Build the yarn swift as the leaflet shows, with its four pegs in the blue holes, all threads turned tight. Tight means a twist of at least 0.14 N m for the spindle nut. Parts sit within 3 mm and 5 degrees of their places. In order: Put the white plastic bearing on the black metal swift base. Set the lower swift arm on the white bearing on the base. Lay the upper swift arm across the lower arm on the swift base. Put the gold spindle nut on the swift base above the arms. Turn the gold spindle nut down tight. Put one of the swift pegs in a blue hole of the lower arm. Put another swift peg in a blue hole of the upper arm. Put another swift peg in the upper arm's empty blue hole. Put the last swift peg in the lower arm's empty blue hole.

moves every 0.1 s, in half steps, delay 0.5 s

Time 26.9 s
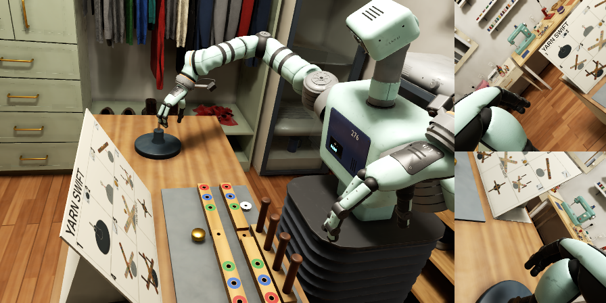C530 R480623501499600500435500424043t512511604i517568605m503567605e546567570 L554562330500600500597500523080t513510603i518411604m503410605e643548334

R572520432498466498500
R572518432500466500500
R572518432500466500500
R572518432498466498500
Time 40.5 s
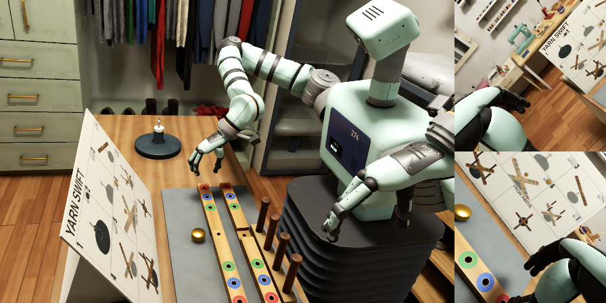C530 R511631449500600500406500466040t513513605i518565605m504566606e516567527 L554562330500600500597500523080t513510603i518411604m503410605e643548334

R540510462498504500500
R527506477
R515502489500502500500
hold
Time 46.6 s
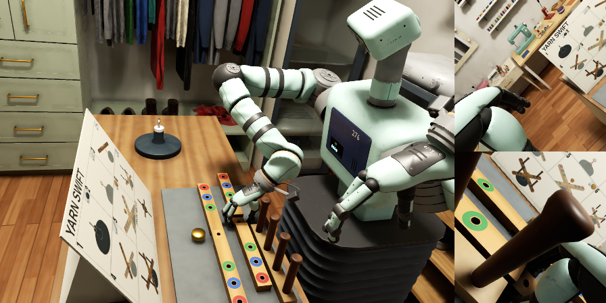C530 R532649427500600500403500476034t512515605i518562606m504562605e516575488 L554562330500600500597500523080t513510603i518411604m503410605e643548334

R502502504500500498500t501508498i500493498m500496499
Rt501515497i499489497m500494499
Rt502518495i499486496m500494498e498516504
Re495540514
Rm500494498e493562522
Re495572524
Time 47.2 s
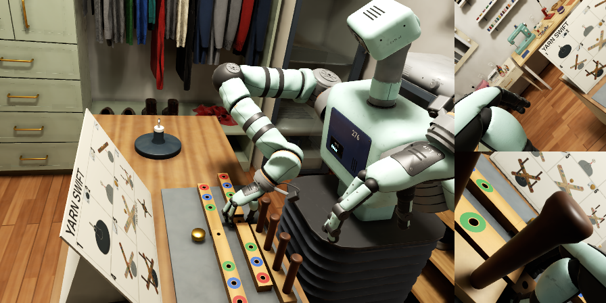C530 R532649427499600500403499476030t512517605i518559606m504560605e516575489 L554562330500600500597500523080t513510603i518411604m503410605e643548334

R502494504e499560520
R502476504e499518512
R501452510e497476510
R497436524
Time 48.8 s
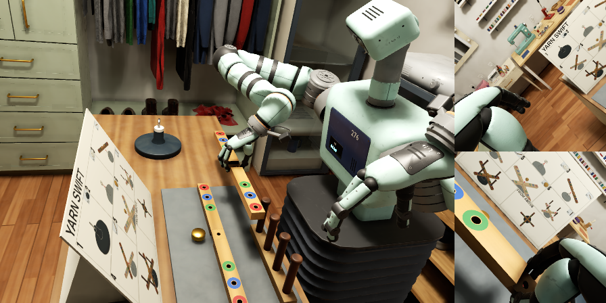C530 R525623454500600499403500475027t513519604i517558606m503558605e516572529 L554562330500600500597500523080t513510603i518411604m503410605e643548334

R434482580e549562563
R424490576e549560547
R420494574e544554534
R420496572e537542524
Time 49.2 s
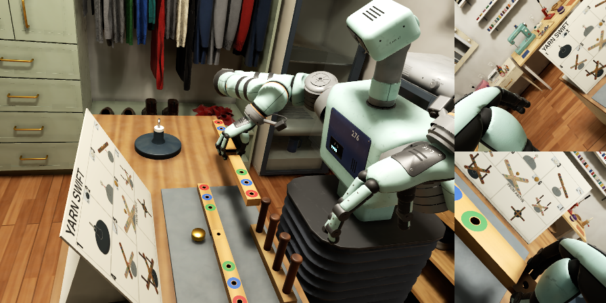C530 R522619463501600500403501476027t512519604i517558605m503558605e521605535 L554562329500600500597500523080t513510603i518411604m503410605e643548334

R418496572e529528520
R420494572e521512521
R420494572e515500521
R420494572e508504508
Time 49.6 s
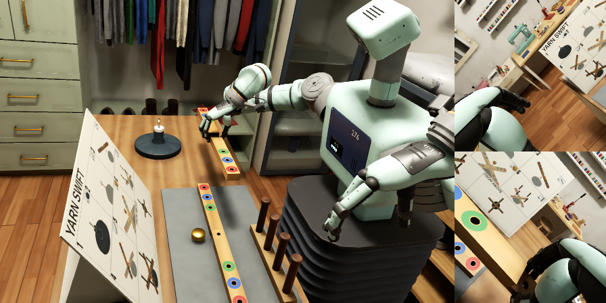C530 R506616479501600499403500476027t512518604i517558605m503558605e531617546 L554562330500600500597500523080t513510603i518411604m503410605e643548334

R420494572e497512488
R422494570e491510478
R433494560e487504479
R446494547
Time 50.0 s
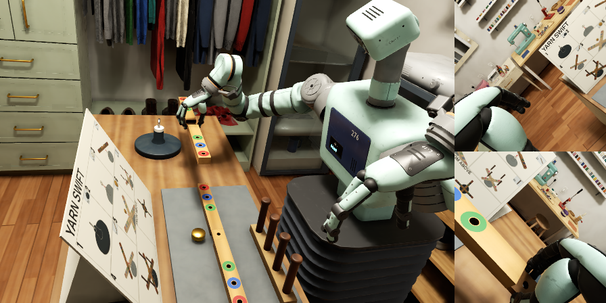C530 R488615495501600500403501476027t512518604i517558605m503558605e536620551 L554562330500600500597500523080t513510603i518411604m503410605e643548334

R464496532
R481496521
R493496510
hold
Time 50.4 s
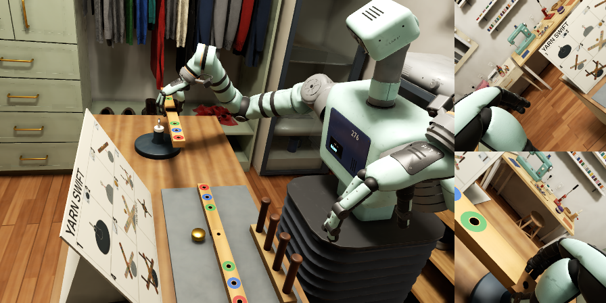C530 R471614511501600499403501476027t512518604i517558605m503558605e535621548 L554562330500600500597500523080t513510603i518411604m503410605e643548334

hold
hold
hold
R502496500
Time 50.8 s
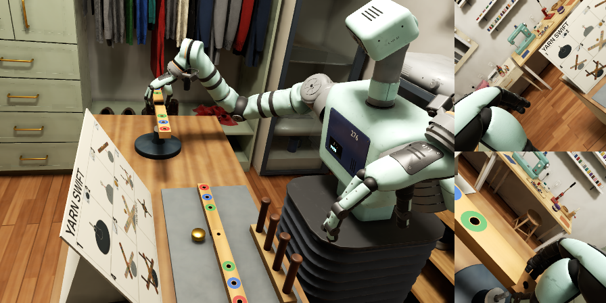C530 R463614517500600500403500476027t512518604i517558605m503558605e533620547 L554562330500600500597500523080t513510603i518411604m503410605e643548334

hold
hold
R506512500
R508530498502500502500
R506532500
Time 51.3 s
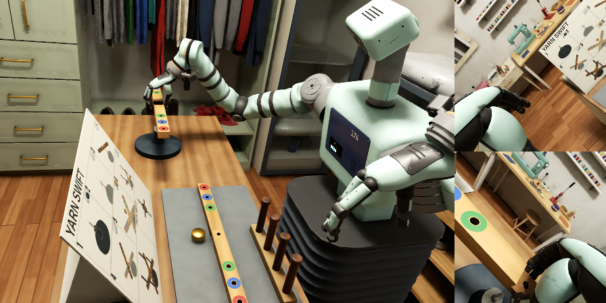C530 R463614517500600500403500476027t512518604i517558605m503558605e533621546 L554562330500600500597500523080t513510603i518411604m503410605e643548334

R506528500502500502500
R504520500e509520489
R504516500
R502520500
R502526502
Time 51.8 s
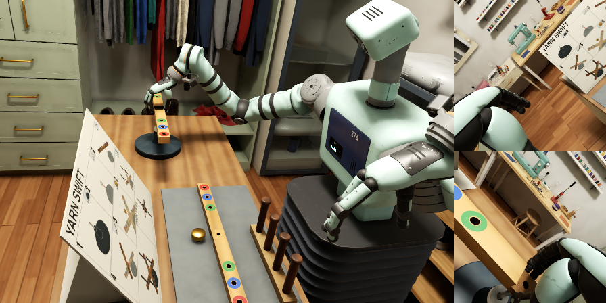C530 R464620517499600501403500476027t512518604i517558605m503558605e536625546 L554562330500600500597500523080t513510603i518411604m503410605e643548334

R504528500
R504526498
R504516500
hold
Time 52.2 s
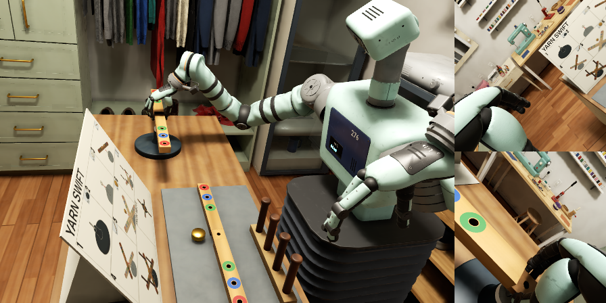C530 R464625517499600502403499476027t512518604i517558605m503558605e538628545 L554562330500600500597500523080t513510603i518411604m503410605e643548334

hold
hold
R504496500500502500500
R504496500500504500500t502513498i500491498m500495499
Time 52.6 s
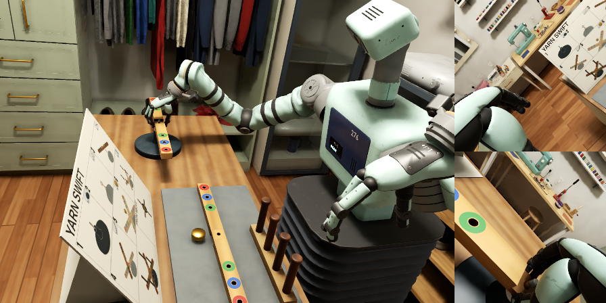C530 R464631517499600502403499476027t511519604i517558605m503558605e541632545 L554562330500600500597500523080t513510603i518411604m503410605e643548334

Rt501504499i500497499m500498499
Rt500499500i500501500m500501500
Rt500499500i500501500m500501500
Rt500498500i500501500m500502500
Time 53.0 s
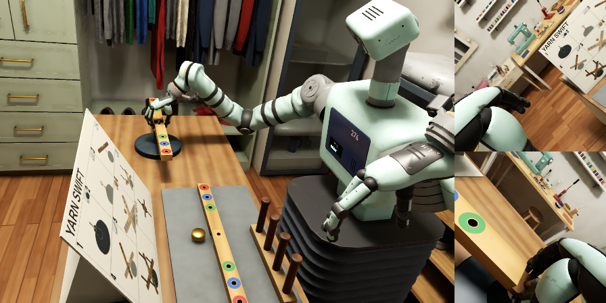C530 R464631517499600502403499477027t511519604i517558605m503559605e541632545 L554562330500600500597500523080t513510603i518411604m503410605e643548334

Rt500497500i500502500m500502500
Rt501495500i500506500m500505500
Rt502496500i500506500
Rt502498500i500504500
R500494502
R500476502
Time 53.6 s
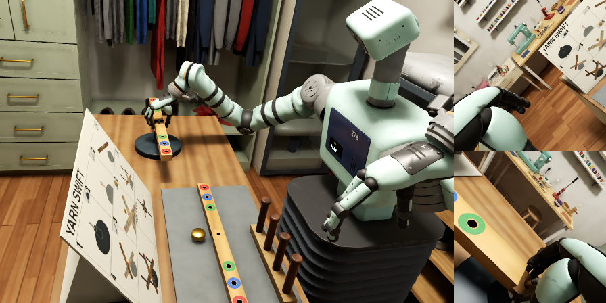C530 R465631517499600502403499478031t510517604i517560606m503561605e541632545 L554562330500600500597500523080t513510603i518411604m503410605e643548334

R504458502
R509444489e476472497
R514440469e471470490
R523460441e475482483
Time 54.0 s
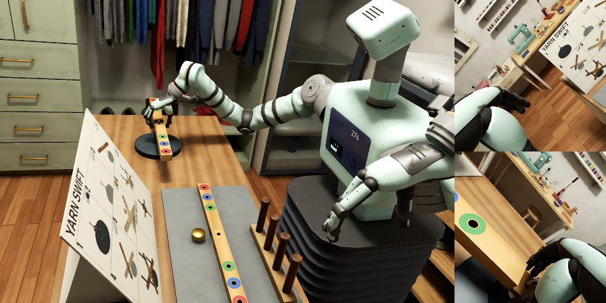C530 R465631517499600502403499478040t512513604i518566606m503566605e541632545 L554562330500600500597500523080t513510603i518411604m503410605e643548334

R532484416e481496473
R535496404e480500467
R535496402e480496463
R535496404e478494459
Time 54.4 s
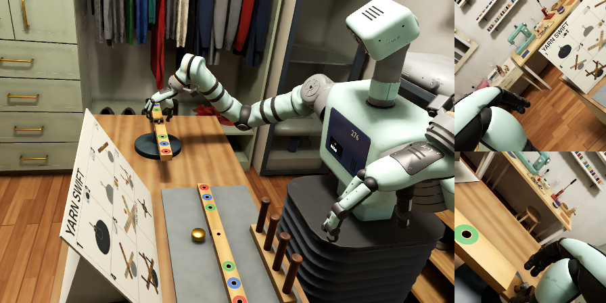C530 R466622515499600502403499478040t512513604i518566606m503566605e536626544 L554562330500600500597500523080t513510603i518411604m503410605e643548334

R537496406498498498500e478492455
R539494408
R541490408e470468470
R545490409e467450480
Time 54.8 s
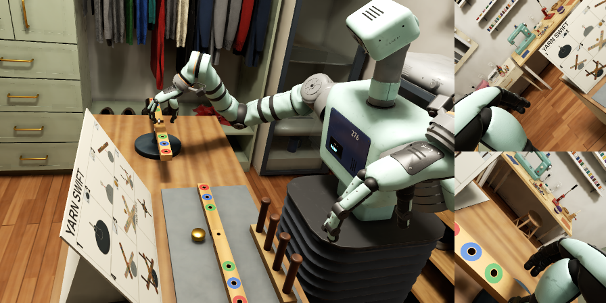C530 R472619496499600502402499478040t512513604i518566606m503566605e532625538 L554562330500600500597500523080t513510603i518411604m503410605e643548334

R549490413e467446474
R554486415e466442466
R556484417e466438460
R560480421496500498500e470430456
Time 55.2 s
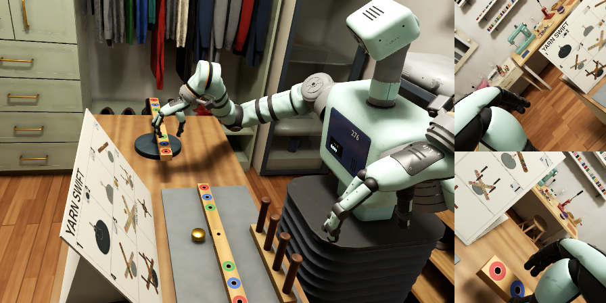C530 R480618474499600502403500477040t512513604i518566606m503566605e526620530 L554562330500600500597500523080t513510603i518411604m503410605e643548334

R564478422e475426449
R566476424
R568480426498498498500e488434429
R566496428e494446430
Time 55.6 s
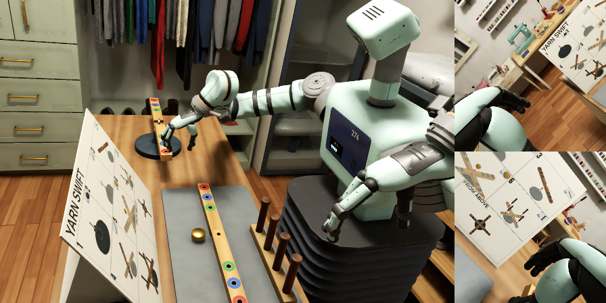C530 R490616454499600502403499477040t512513604i518566606m503566605e518607522 L554562330500600500597500523080t513510603i518411604m503410605e643548334

R559518435
R542552454
R523580477
R512586493e514586495
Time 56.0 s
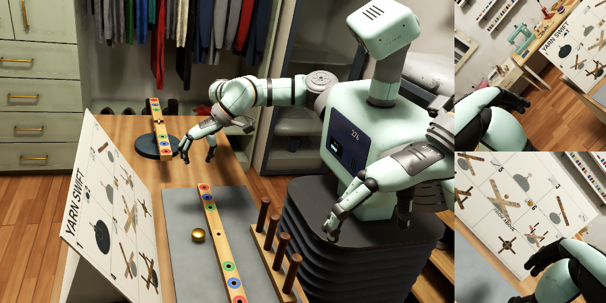C530 R504613436499600501403499477040t512513604i518566606m503566605e513590509 L554562330500600500597500523080t513510603i518411604m503410605e644548334

R504578502
R502558504498498500500
R502538502
R502518502498500500500
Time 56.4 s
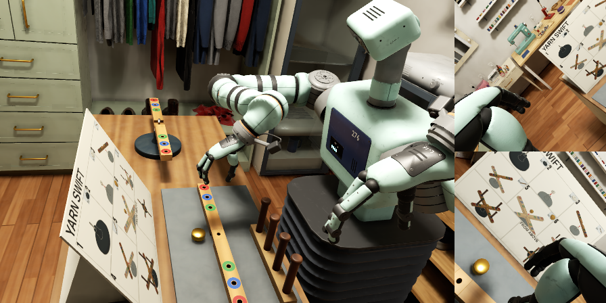C530 R515621423500600501403500477040t512513604i518566606m503566605e514592498 L554562329500600500597500523080t513510603i518411604m503410605e643548334

hold
hold
hold
hold
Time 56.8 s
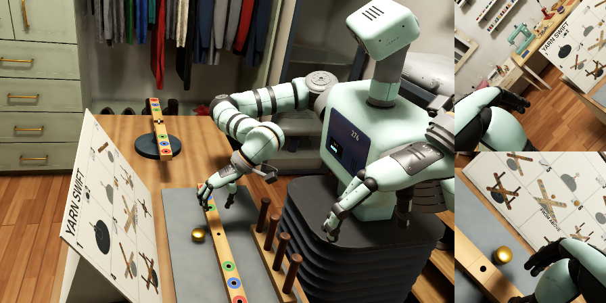C530 R516637423500600500403500476040t512513604i518566606m503566605e517606499 L554562330500600500597500523080t513510603i518411604m503410605e643548334

hold
R500496504
hold
R502496504
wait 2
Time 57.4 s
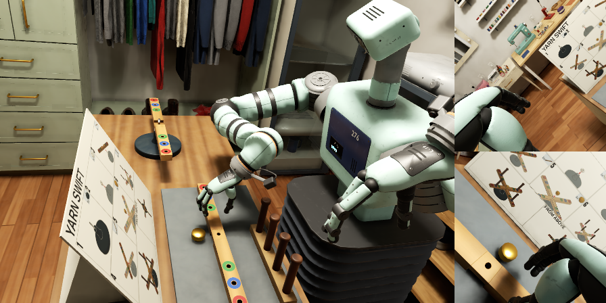C530 R516638422500600500403500476040t512513604i518566606m503566605e517606499 L554562330500600500597500523080t513510603i518411604m503410605e643548334

R502518502
R502538504
R500542504
R500536504
R502520502
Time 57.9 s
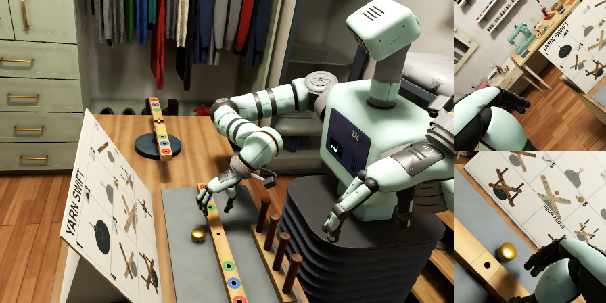C530 R516638423500600500403500476040t512513604i518566606m503566605e517606500 L554562330500600500597500523080t513510603i518411604m503410605e643548334

hold
hold
hold
Rt500506500i500494500m500495500
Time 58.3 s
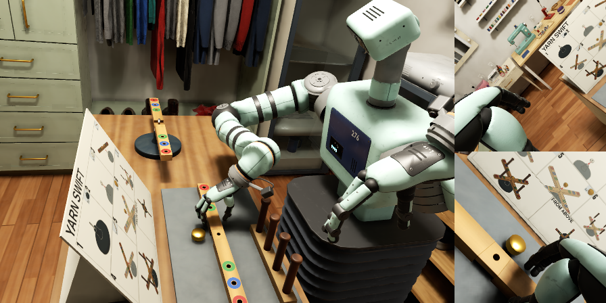C530 R515647423500600500403500476040t512513604i518566606m503566605e519612501 L554562330500600500597500523080t513510603i518411604m503410605e643548334

hold
Ri500494500m500495500
Rt500504500i500494500m500495500
Rt500501500i500499500m500495500
Ri500497499m500499500
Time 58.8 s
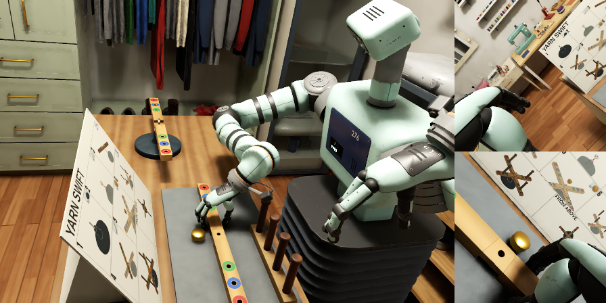C530 R516648423500600500403500476038t512514604i517565606m503565605e520613501 L554562329500600500597500523080t513510603i518411604m503410605e643548334

Rt501506499i500496499m500500499
Rt501511498i500493498m500499499
Rt501512498m500498499
Ri500492498m500496499
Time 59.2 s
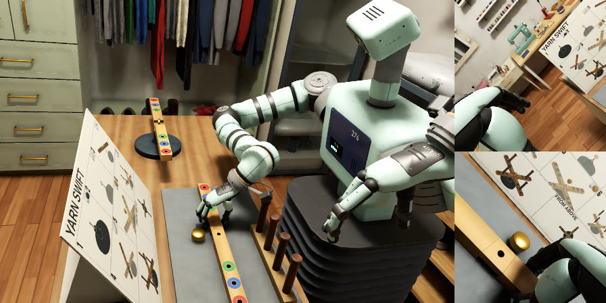C530 R515648423500600500403500476029t512517605i518560606m503559606e520613501 L554562330500600500597500523080t513510603i518411604m503410605e643548334

R500496506
R497496518
R496498530
R492498542
R491496549
R490496543
R494498530t500508498i500494499m500498499
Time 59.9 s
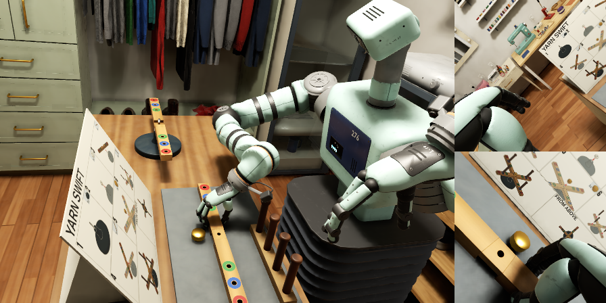C530 R515648424500600500403500476027t513519604i518559605m503560605e519613503 L554562329500600500597500523080t513510603i518411604m503410605e643548334

R497498516t500503500i500498500m500499500
Rt500499500i500501500m500501500
Rt500499500i500501500m500501500
Rt500498500i500502500m500502500
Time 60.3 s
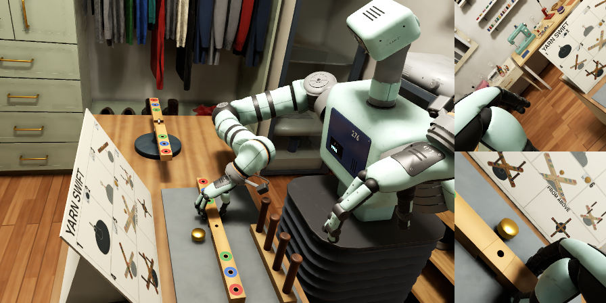C530 R513648432500600499403500476027t513519605i518559605m503559605e519613512 L554562330500600500597500523080t513510603i518411604m503410605e643548334

Rt500498500i500503500m500503500
R502496500t500495500i500505500m500505500
R505494490t500496500
R509494477
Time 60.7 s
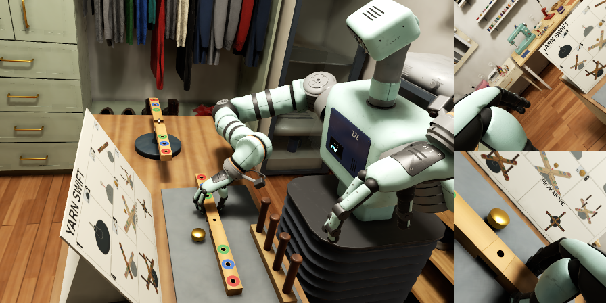C530 R512648435500600500403500476030t513517605i518560606m503560605e519613514 L554562329500600500597500523080t513510603i518411604m503410605e643548334

R512492463t500499500
R514492455
R512492461500500500500
R508494472
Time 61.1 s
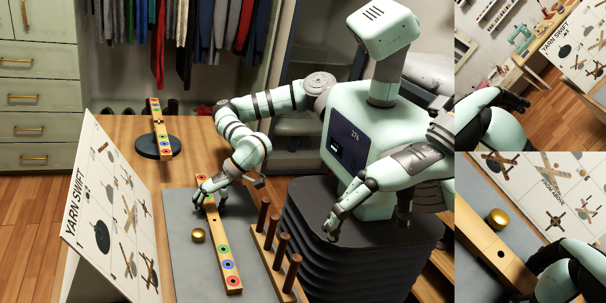C530 R513648434500600500403500476038t513514605i518565606m503565605e519613513 L554562330500600500597500523080t513510603i518411604m503410605e643548334

R505496488
R504496500
R502496502
hold
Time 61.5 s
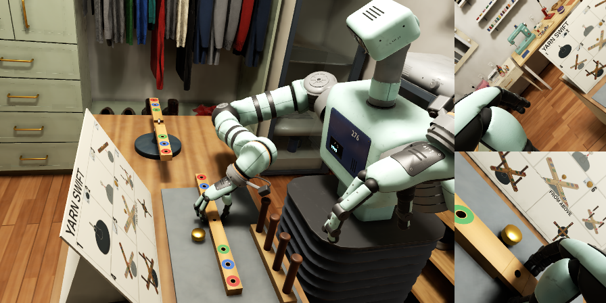C530 R515647425500600500403500476040t513513605i518565606m503566605e519612503 L554562329500600500597500523080t513510603i518411604m503410605e643548334

R502496502t500504500i500497500m500497500
Rt500506500i500494500m500495500
hold
Rt500505500i500494500m500495500
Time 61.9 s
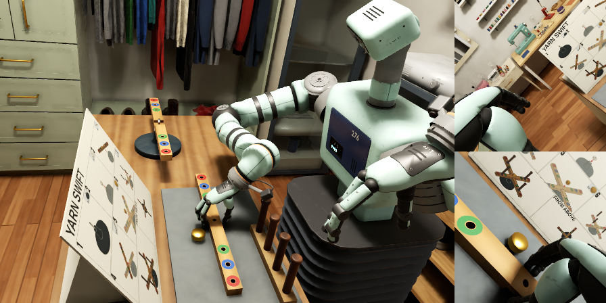C530 R515647423500600500403500476040t513512605i518565606m503566605e519612501 L554562330500600500597500523080t513510603i518411604m503410605e643548334

Rt500505500i500494500m500495500
Rt500500499i500499500m500495500
Rt500506499i499496499m501499500
Rt501513497i499492498m501498499
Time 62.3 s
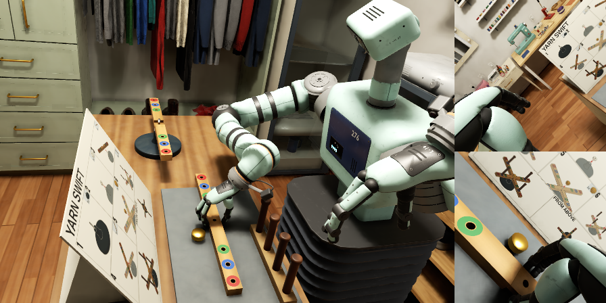C530 R516647423500600500403500476032t513517605i518561606m503562605e519612501 L554562329500600500597500523080t513510603i518411604m503410605e643548334

Rt502519495i499489497m500497498
Rm500496498
Ri500488497m500494498
R500494502
R502476502t501516496
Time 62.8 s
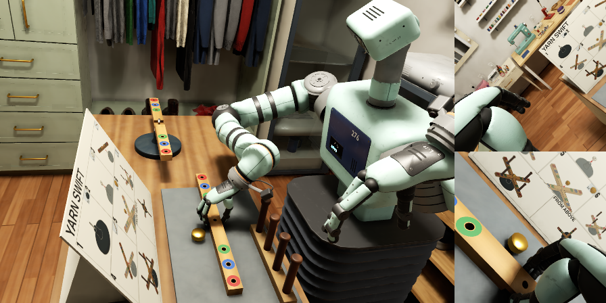C530 R516647423500600500403500476028t513518604i518559606m504559605e519612501 L554562330500600500597500523080t513510603i518411604m503410605e643548334

R500454506
R495438524500502500500e487466513
R490430545e484458531
R487430565500504500500e483450551
R482432579500506500500e486448567
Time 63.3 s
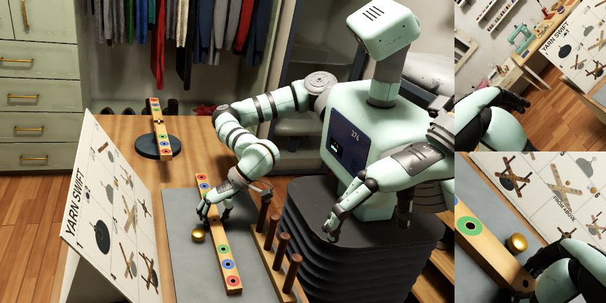C530 R516645423500600500403500476027t513519604i518559606m503559605e519611501 L554562330500600500597500523080t513510603i518411604m503410605e643548334

R481434585502506500500e490446579
R481436587502506500500e498448578
R479442589502510500500e506452584
R477452593502514500500e515458585
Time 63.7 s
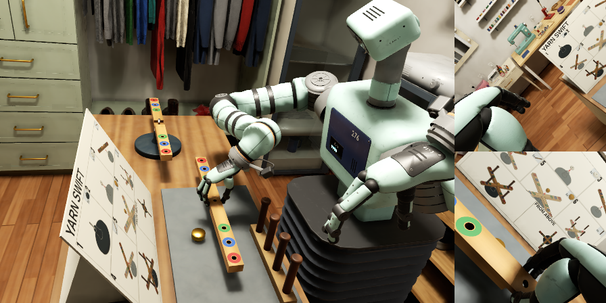C530 R513631432500600500402500478027t513519604i518558606m503559605e515601508 L554562329500600500597500523080t513510603i518411604m503410605e643548334

R477466599500522500500e525466589
R475482603500528500500e531476588
R476490605502532500500e537480586
R476496605502534500500
